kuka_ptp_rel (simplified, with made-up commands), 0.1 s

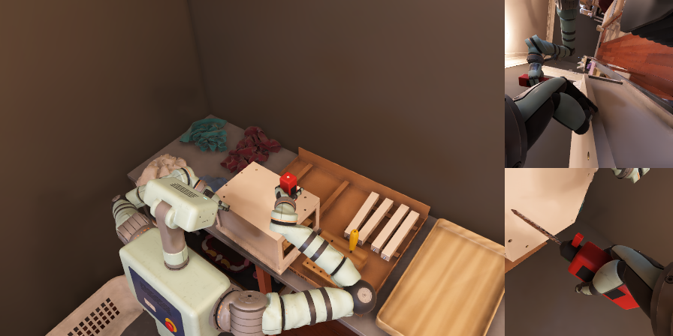R joints 72 57 -35 137 60 -80 1, 496 -75 406, 96 -6 -26, 7 100 0, 13, tips 11 20 106, 19 50 100, 4 40 97. L joints 20 63 -2 135 118 -68 -38, 382 167 233, 44 -34 -83, 16 94 -30, 0, tips 18 -37 67, 15 -38 104, 5 -37 62. Torso joints 220. Base. Camera -223 -627 1373, 50 52 -69, 65 -75 -9

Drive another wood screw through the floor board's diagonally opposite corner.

R: GRIP(0.0)
